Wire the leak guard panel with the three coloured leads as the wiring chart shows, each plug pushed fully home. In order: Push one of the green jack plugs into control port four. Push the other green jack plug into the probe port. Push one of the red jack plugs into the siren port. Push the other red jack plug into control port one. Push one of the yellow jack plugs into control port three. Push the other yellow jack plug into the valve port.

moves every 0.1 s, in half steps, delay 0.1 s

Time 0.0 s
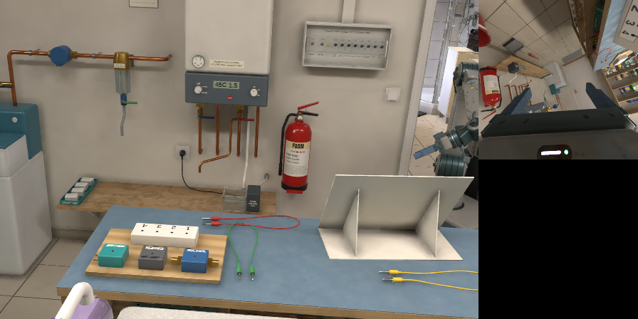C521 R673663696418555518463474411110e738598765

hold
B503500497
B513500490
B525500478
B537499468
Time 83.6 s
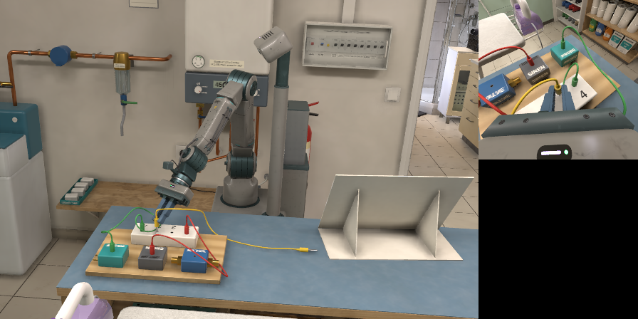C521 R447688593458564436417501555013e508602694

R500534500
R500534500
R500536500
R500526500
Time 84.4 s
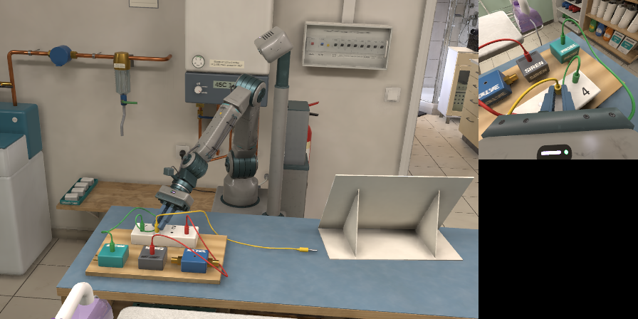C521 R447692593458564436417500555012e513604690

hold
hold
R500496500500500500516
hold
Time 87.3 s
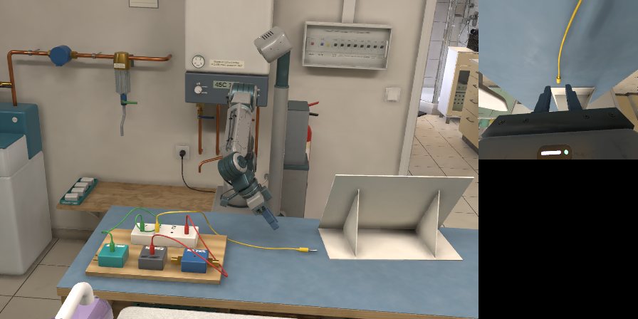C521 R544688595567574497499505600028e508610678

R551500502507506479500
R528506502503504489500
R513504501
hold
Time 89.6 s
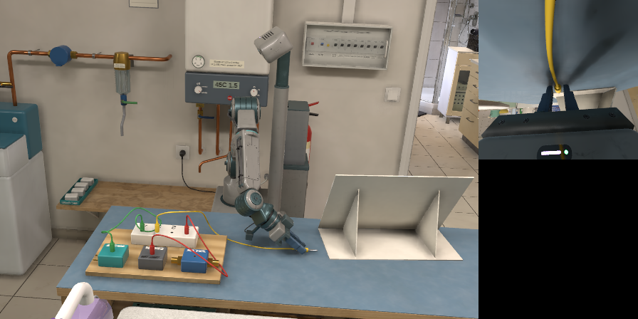C521 R561707595576564497504500600013e511618668

hold
R500490500
R500474497
R493454490496496504500
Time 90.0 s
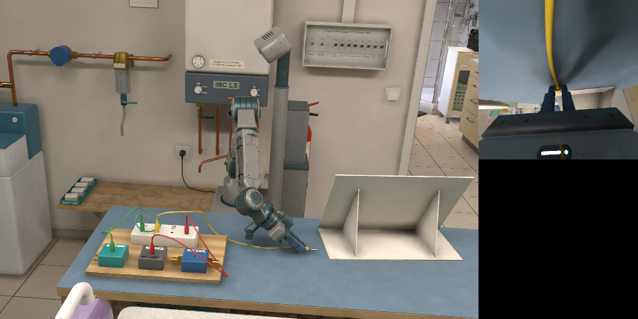C521 R561705595576564497504500600012e511617669

R484436482489490514500
R468428470481484526500
R451430459471478536500
R432444449466474542500
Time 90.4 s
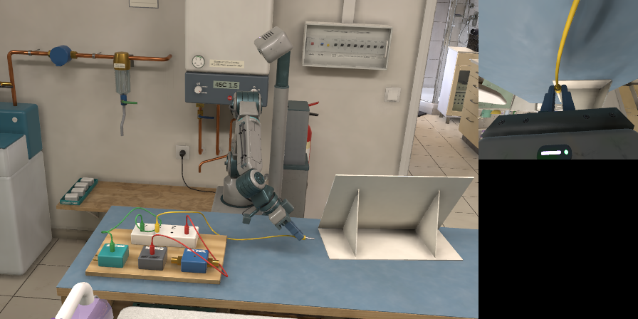C521 R554690589564577495491514599012e513613674

R422460448466474545500
R414474448467476546500
R405484449467478546500
R400490452467478546500
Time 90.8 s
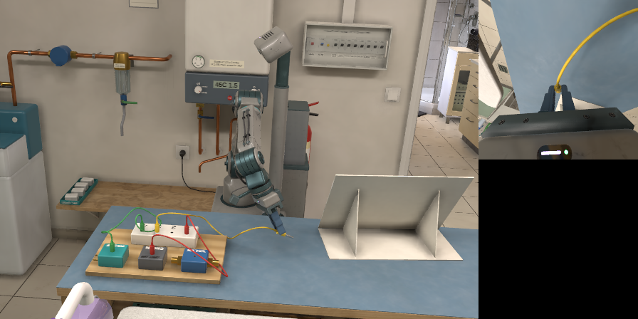C521 R536684577537591483465531589012e513613674

R394496455470478549500e509498503
R389496458472478550500e509498503
R386496461474480550500
R382492468476480552500
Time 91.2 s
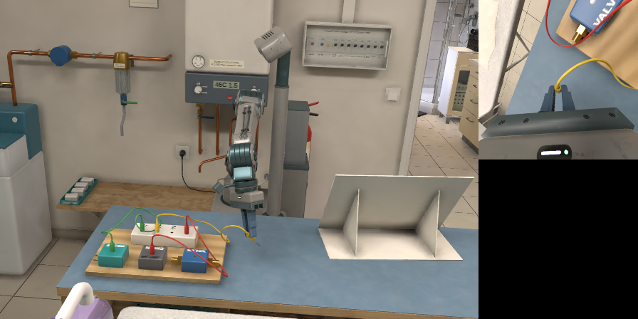C521 R512683567508594466440531574012e514613674

R382486471477480553500
R388480476479478554500
R395478480483478556500
R413484487487480548500
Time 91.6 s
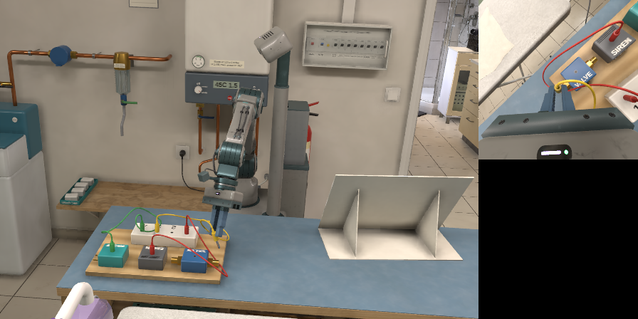C521 R488678561478584451420513558012e514612676

R440500493491484538500
R466514498494490524500
R489518500
R496514502
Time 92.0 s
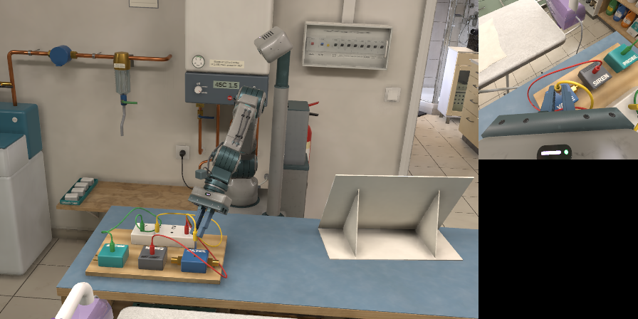C521 R479680560467576444414500551012e515612676

R499508501
hold
hold
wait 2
R501510501
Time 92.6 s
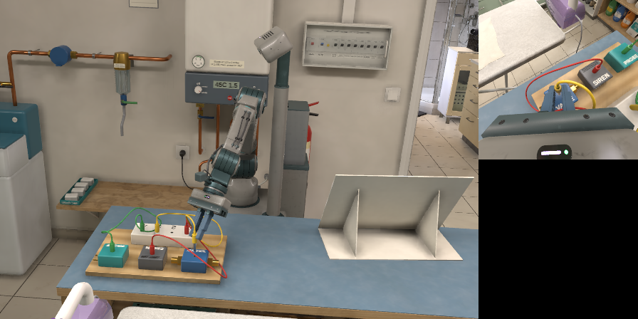C521 R479681560467576445414500551012e515612676

R501520501
R501522501
R501516501
R500514500
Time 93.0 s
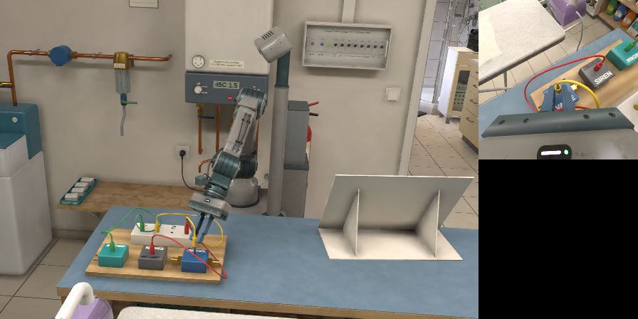C521 R479685560467577445414500551012e516612675

R500516500
R500520500
R501524501
R501528501
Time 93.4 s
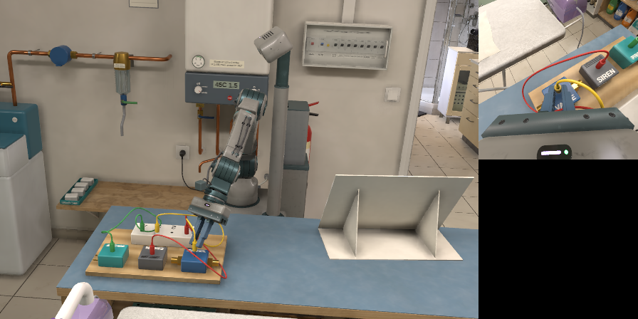C521 R479688560467576444414500551012e516613674

R500534500
R499532501503500500500
R500536500
R500526500
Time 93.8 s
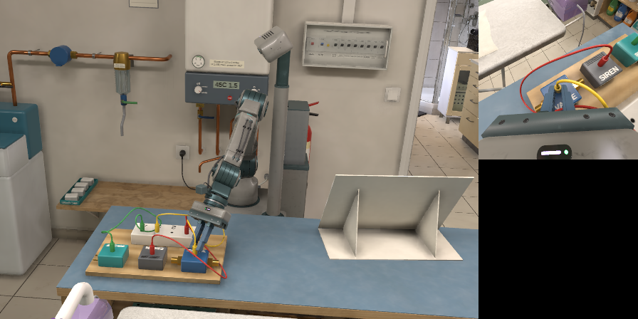C521 R479692560466576444414500551012e517614673

hold
R499510501
R499500501
R499498501
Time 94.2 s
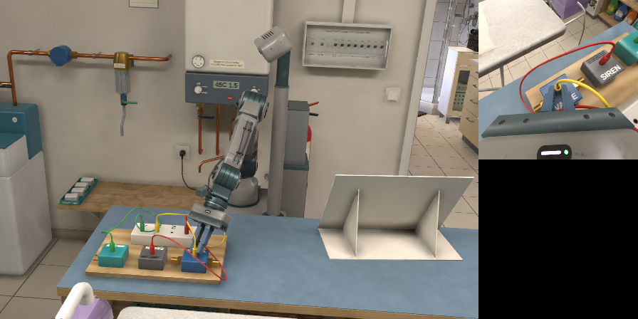C521 R479692560467576444414500551012e517614673

hold
hold
R499498501500500500516
hold
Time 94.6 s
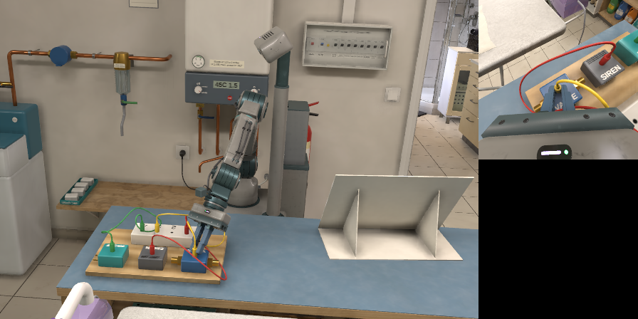C521 R479692560467576445414500551014e517614673

hold
hold
R504492504
R509478514
R516458526
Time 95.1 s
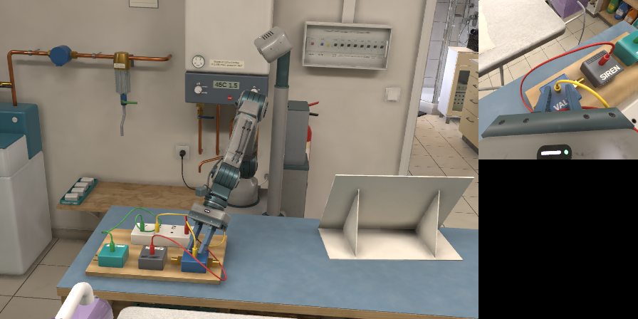C521 R480691561467576445414500551028e517613674

R522434538
R528418543
R530410547501500499500
R530406547503502497500
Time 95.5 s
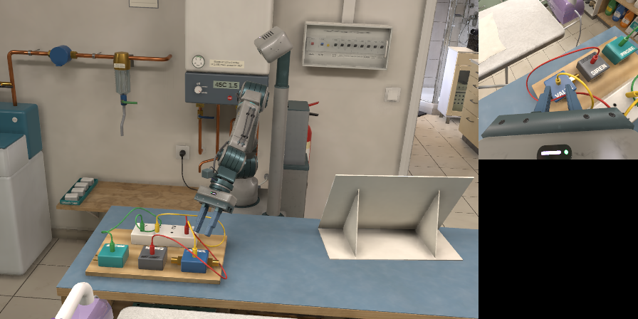C521 R485676569467576444414500551028e518605687

R528404546501502496500e502474559
R525420543507502493500
R520450543515502487500
R515476536521500487500
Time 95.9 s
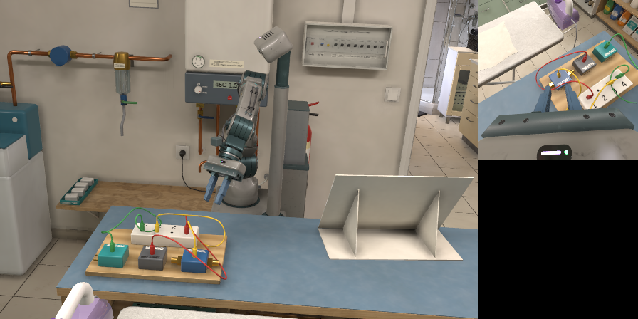C521 R491658580470580448415502552028e517601698

R516488524518498492500
R514492511513498498500
hold
R501500501501500499500
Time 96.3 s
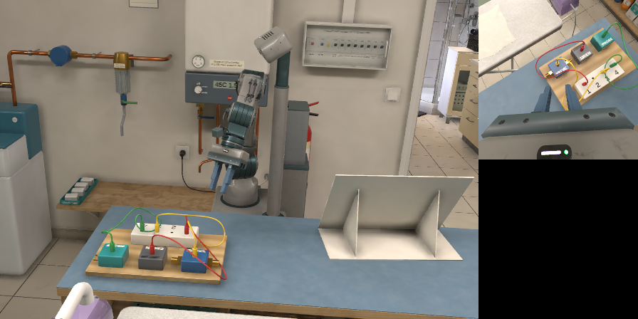C521 R493655584474586457414500551028e516601697

hold
R500500500
hold
hold
